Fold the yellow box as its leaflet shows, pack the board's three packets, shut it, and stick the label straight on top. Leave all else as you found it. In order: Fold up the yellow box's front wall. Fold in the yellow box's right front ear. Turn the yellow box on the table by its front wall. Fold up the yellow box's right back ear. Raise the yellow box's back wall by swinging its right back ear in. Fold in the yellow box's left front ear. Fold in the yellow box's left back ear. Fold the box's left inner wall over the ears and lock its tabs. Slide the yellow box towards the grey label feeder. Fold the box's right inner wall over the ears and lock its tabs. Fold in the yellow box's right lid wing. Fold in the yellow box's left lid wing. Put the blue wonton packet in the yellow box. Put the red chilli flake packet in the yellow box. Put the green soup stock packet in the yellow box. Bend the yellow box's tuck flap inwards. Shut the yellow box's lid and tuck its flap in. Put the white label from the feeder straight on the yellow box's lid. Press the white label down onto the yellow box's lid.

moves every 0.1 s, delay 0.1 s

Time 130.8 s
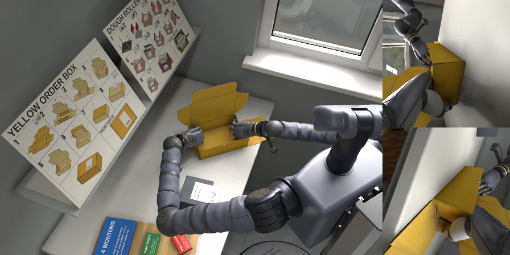C549 R553813517482553583407519468000t513539624i520552626m505550623r487546621l473549609e661792488 L502810501485565574402498482012t515468624i521439625m504444626r487446622l472446609e484777386

Lm500502499r500502499
Li499505499m500503499l500501500
Lt500494499r500503499
Lm500503499
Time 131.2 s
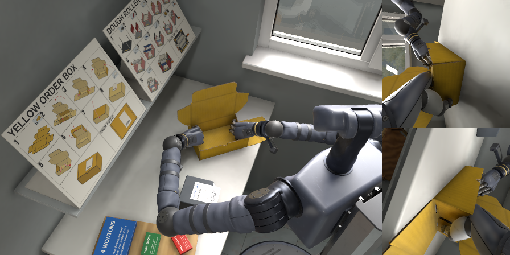C549 R553813517482553583407519468000t513539624i520552626m505550623r487546621l473549609e661792488 L502810501485565574402498482006t516464624i521442625m504444625r487446622l473446609e484777386

Li500505499l500501500
Lt500493498m500504499
L498503503i500506498r501503499l500502500
L498508503
L498514503
L498519503
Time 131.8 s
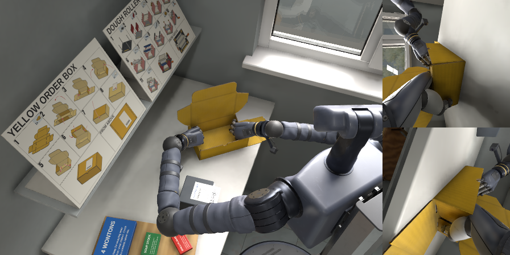C549 R553813517483553583407519468000t513539624i520552626m505550623r487546621l473549609e661792488 L502810501485565575402498482005t515464624i521443625m504445626r487446622l473448610e484777386

L498524503499500500500
L498527503
L497530503
L497533503
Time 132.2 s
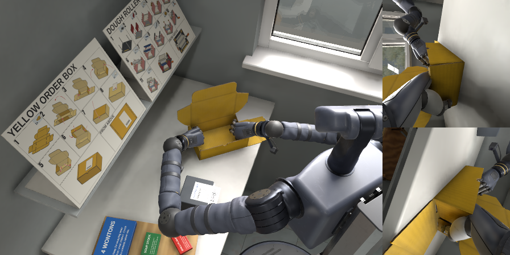C549 R553813517483553583407519469000t513539624i520552626m505550623r487546621l473549609e660792488 L502811501485565574402499481005t513465624i521444625m504445625r488447622l472448610e485778386

L497536503
L497539503
L496542503
L496542503
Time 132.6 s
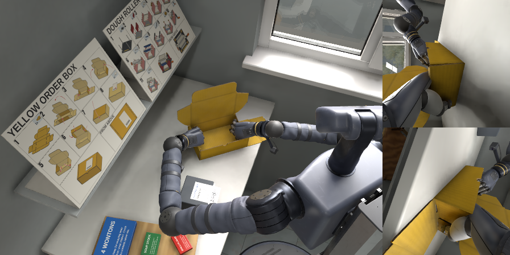C549 R553813517483553583407519469000t513539624i520552626m505550623r487546622l473549609e660792488 L503812501486568572402500480006t512466624i521445625m504446625r488447622l472448610e485778387

R496505506499500499500 L496506506499500499500
hold
R497506506
L501504499
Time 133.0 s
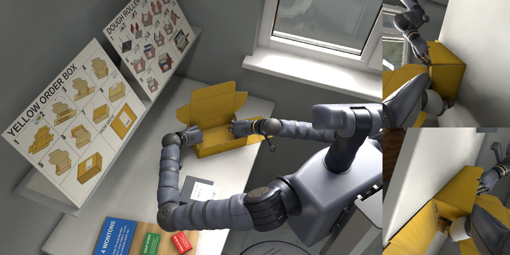C549 R552813518484555582407519469000t513539624i520552626m505550623r487546621l473549609e659792489 L501813503487571569402501480006t513466624i521445625m504446625r488447622l472447610e485777389

R501506500 L500505499
hold
hold
R501506502 L500505500t500491497i500503499
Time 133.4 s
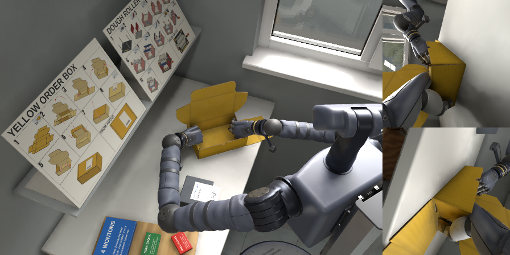C549 R552813518484554582407519469000t513539624i520552626m505550623r487546621l473549609e659792489 L502812502486570570402501480006t514466624i521445625m504446625r488447622l473447610e485778388

hold
L499508500504502502500
L498513500507504503500
L497518499507505504500t499495499i500501500m500501500r500501500
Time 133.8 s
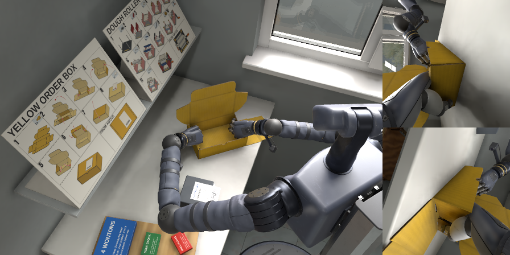C549 R552813518484554582407519469000t513539624i520552626m505550623r487546622l473549609e660792489 L502812503486568572402500481006t515466624i521445625m504446625r488447622l473448610e485778388

L497523499506504503500t498500500i500499500m500499500r500499500
L496528499t498501500i500499500m500498500r500498500l500498500
L496532498t498502500i500497500m500497500r500496500l500496500
L496534498t498503499i500496500m500496500r500495500l500495500
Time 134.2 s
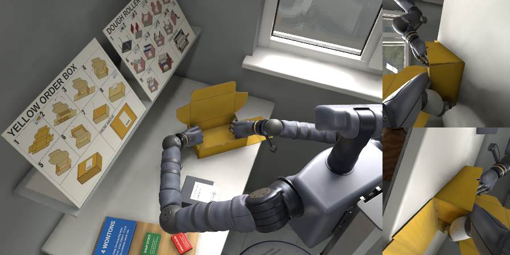C549 R553813518484554582407519469000t513539624i520552626m505550623r487547622l473549609e659792488 L502812503486566573402500482009t516468625i522444625m504445625r488447622l473448610e486778388

L496536498l500496500
Rt505534483 L495538498m500498500
L495540498t500499500i500499500m500496500r500495500l500495500
R495504504499500499500 L495505504499500499500t501498500l500494500
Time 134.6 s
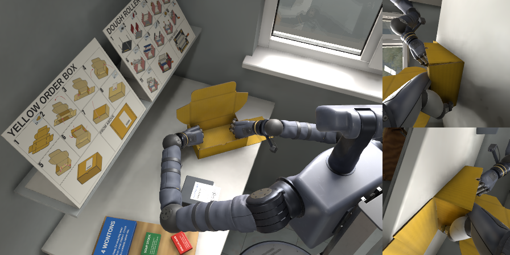C549 R553813518484554582407519469000t513539624i520552626m505551623r487547622l473549609e659792488 L502812503486566573401497484015t514471624i522440625m504441625r488442622l473442610e486778389

L495505503i500499500l500494500
Lt501498500
hold
Ll499500500
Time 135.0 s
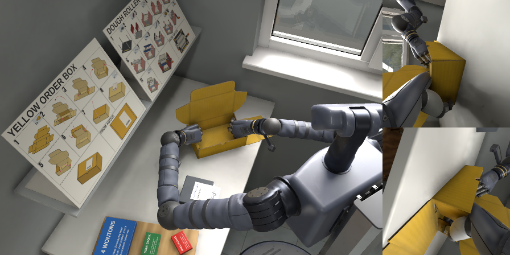C549 R552813519485555582407519469000t513539624i520552626m505550623r487546621l473549609e659792489 L500812504486570570402498482015t515469624i522439625m504438625r488438622l473436610e485777391

hold
hold
hold
Rt504532485r501497498 Lt500501500i499499500m500501500r500501500l500502500
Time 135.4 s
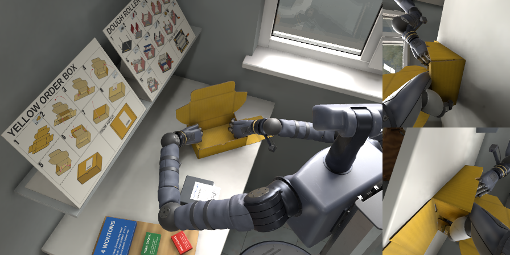C549 R552813518484555582407519469000t513539624i520552626m505550623r487546622l473549609e659791489 L501812504486568572401499483015t515468624i522439625m504438625r488438622l472436610e486778390

R502505501500499500500t502516494i500490496m500498499r501498499 L500505499502502500500t500496500i499503500m500505500r500505500l500506500
R503506502500498501500t500499500i500501500m500501500r500501500 L500505499503503498500
Rt500499500i500502500m500502500r500502500l500502500 L499504498503504498500t500501500i500504500m500505500r500506500l500506500
R502505501t500498499i499503500m500503500r500503500l500503500 L499504498502504498500t500501500i500504500m500505500r500506500l500506500
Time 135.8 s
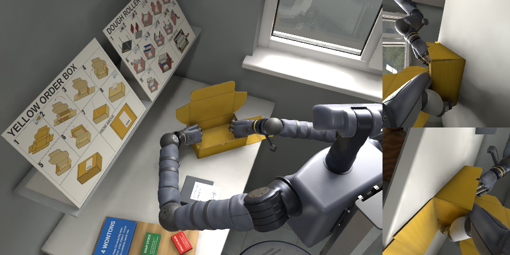C549 R552813519483555582407518468000t513536625i521553626m505551623r487548622l473549609e660791489 L501812504489568573401501485012t515468625i521441625m504442625r488442622l472441610e486778390

R501500500498499500500t501498499i499504500m500504500r500504500l499505500 Lm500505500r500506500
R502493497495498501500t501493500i499513500m500510501r499514501l500514500 L498504498502503499500i500504500m500505500
R502482494493498502500t502485500i500516499m500513501r500517500l499518501 Li500504501
R502474492490498502500t501490501i501512500m500512502l500513500 L500504498501502500500i500504501
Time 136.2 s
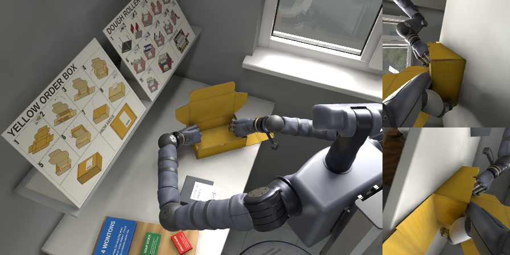C549 R553811517482560578407516466013t514532624i520561626m505559624r487557622l472559610e661790490 L501812504493567574401503487009t515470625i521445625m504448626r488448622l472447610e486779390

R502471491488498502500t501495500m500508501r501509499l501507499 Lt500492498i500503499m500502499r500504500l500504500
R501472491488499502500i501501500r500505500l501505499 Lt502479493i500508495m501505497
R498478491489502503500r500503500 L500504499502500501500t503468487i499514492m501508495
R494485490489505505500 L500505499503500502500t504465485i499515491m501509495r501505497
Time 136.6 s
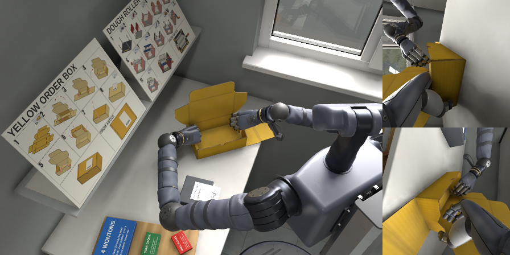C549 R554799513479572566408507463030t515524624i521570626m505569625r487569621l473571609e661784495 L501812504493567574401503488005t516468624i521448626m504449625r487451622l472450610e486779390

R490490490489509507500 L501505498504499503500i498516492m501510495r501507497
R487493490489511508500 L502506498504499504500l501501499
R487495489490512508500 L501508497504499504500t501467485r501506497l501502499
R486496490490512507500 L500509497504499503500t500466484r502506497
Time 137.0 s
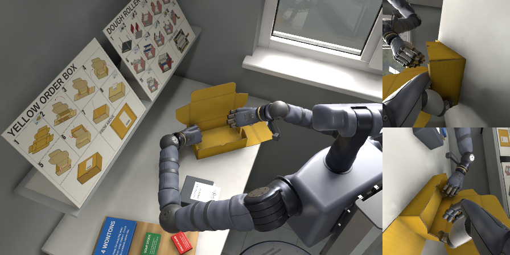C549 R550795508479580556403491476030t515524624i521570626m505569625r487570621l473572609e656787493 L501811504489564576401500485003t518468625i528449625m505450625r487452622l473451609e486779389

R486496490490512507500
R486496490490512508500 Li492517491
R487496490490512508500 Ll502501499
R487496490490512508500
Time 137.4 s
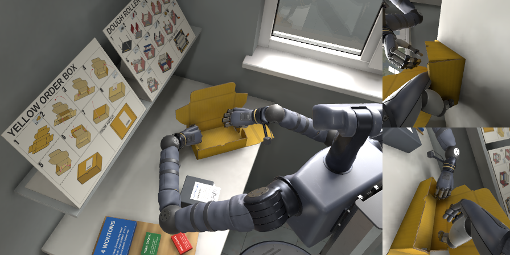C549 R544793503479586546403477497030t515524624i521570626m505569625r487570621l473572609e649793488 L501811504487564576401499484003t518467624i522448625m505450625r488451622l472451609e486779388

R487496490490512508500 Li499515493r501507496l503501499
R487496490490512507500
R487496490490512507500 Lt500467485i502514494l501500500
R487496490490511508500e485505489
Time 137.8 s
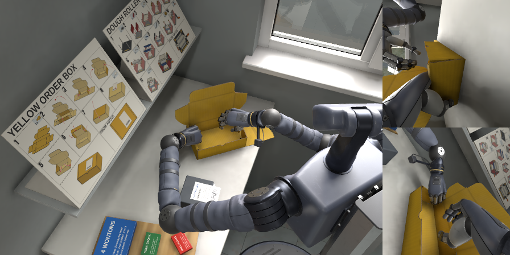C549 R539791498476590536407468519030t515524624i521570626m505569625r487570621l473572609e640798481 L500811504487565575401499484003t517467624i517448624m505450625r488451622l474451609e486779388

R487496490491511508500e488500495
R487496490491512507500e487499497 L502508499
R487496489490512507500e486498498
R487496490490512508500e487498498 Lt499467485i503514494l499500500
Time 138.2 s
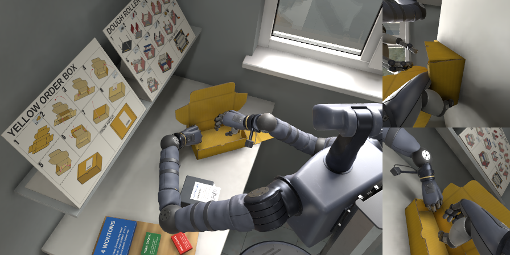C549 R533789493471592527417462541030t515524624i521570626m505569625r487570621l473572609e634800477 L501811504487565575401499484003t517467624i517448624m505450625r488451622l474451609e486779388

R487496490490512508500e487498498
R488497491490511507500e488498498
R492498495494506504500e493499498
Re498500499
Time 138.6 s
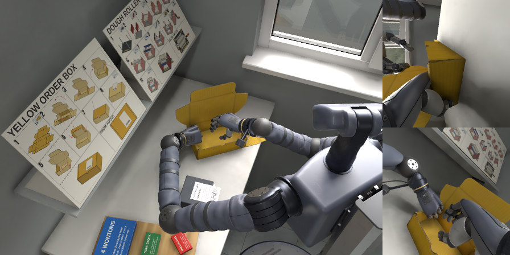C549 R528788488465592520429460558030t515524624i521570626m505569625r487570621l473572609e628799476 L501811504487564575401499484003t517467624i521448625m505449625r488451622l473450609e486779388

hold
R500500500500500500500
hold
Rt515505500i501510501m499505502r500501500
Rt540525492i502535497m499526505r499513502l498504500 Lt498467485i499513494m500510494r502508495l501501499
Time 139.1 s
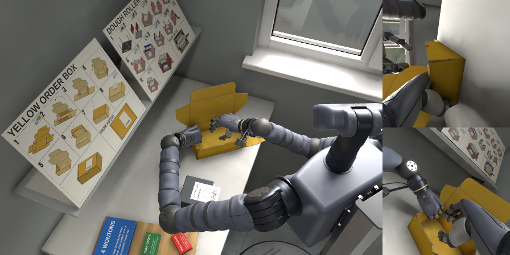C549 R528787487464592519430461560030t515524624i521570626m505569625r487570621l473572609e628799476 L501811504487564576401499484003t517467624i521448625m505449625r488451622l473450609e486779388

Rt550545477i504560482m499558496r498540499l494519497
R499501501t536559461i505558474m500571479r497555490l491532491
Rt502560455i504537476r496558474l490540481 Lt497467485m498511494r501507496
Rt489538470i502515487m501527481l494528484
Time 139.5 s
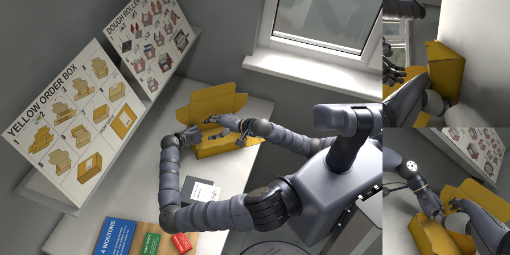C549 R528787488464592519430461560046t569565604i525627612m503625623r485608621l467590606e628799476 L501811504487564576401499484003t518467624i522448625m507449625r488451622l474451608e486779388

Rt488516489i500503497m501505495r499510492l497515489
Rt495500502i497493508m500492506r500499501l499507493 Lm502509495l501500500
Rt497487510i491462525m499452520r501477515l500495503
Rt489473513i491430528m500410501r504429512l505460515
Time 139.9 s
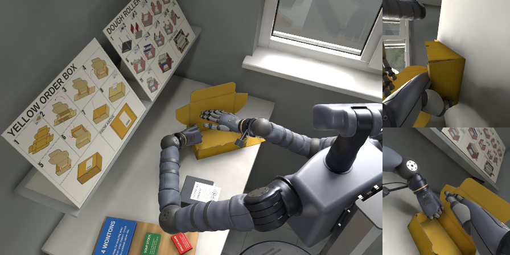C549 R528788488464592519430461560027t559602576i526640601m504646608r483639603l461619589e628799476 L501811504487564575401499484003t517467624i522448625m502450625r488451622l474450608e486779388

Rt478460508i495422515m502412467r507406477l514426497
Rt468455498i499445500m503445453r506429451l515431470 Lt496467485i498512495l499500500
Rt476468494r503472454l505460461
Rt486484494i500490497r501496479l504490472
